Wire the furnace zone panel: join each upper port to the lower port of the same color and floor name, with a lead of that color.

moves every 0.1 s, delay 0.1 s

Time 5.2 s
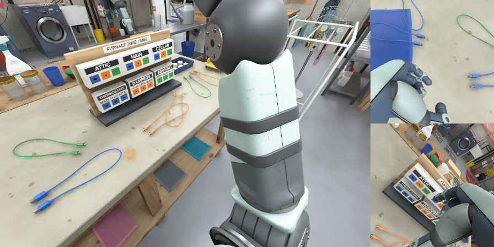C543 R460519354501600500431501572060t513489603i513588604m505537563r492534556e517511302 L373565256563569537578444473022t513484591i513437591m505463563r492466556e414519180 E457543

L494536482496494489500
L496526487497496492500
L498516491498498495500
L500507495
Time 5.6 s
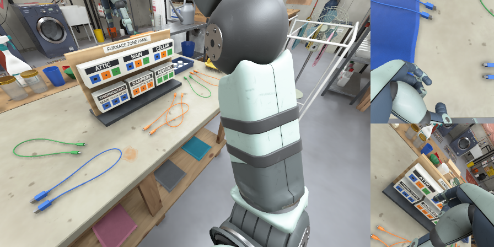C543 R460519354501600500431501572060t513489603i513588604m505537563r492534556e517511302 L369581248570559540569429483022t513485591i514437591m505463563r492466556e408525177 E457543

hold
hold
hold
hold
hold
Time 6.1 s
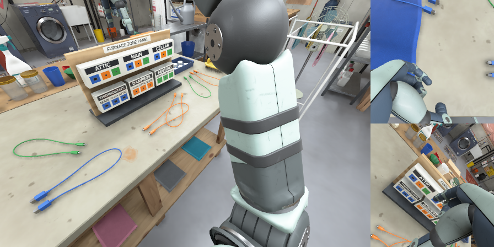C543 R460519354501600500431501572060t513489603i513588604m505537563r492534556e517511302 L369583247571558540568428484022t513485591i514437591m505463563r492466556e407526177 E457543

L502499500
hold
L502498500
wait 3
R502499500 L502498499
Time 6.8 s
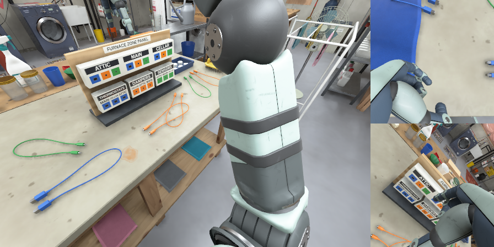C543 R460519354501600500431501572060t513489603i513588604m505537563r492534556e517511302 L369583247571558540568428484022t513485591i514437591m505463563r492466556e407526177 E457543

R502495500e499496501 L502495499e498497501
R502490499e499490501 L502489500e498491501
R502484499e498484501 L501484500e498485502
R502479499e499481502 L501479500e499480502
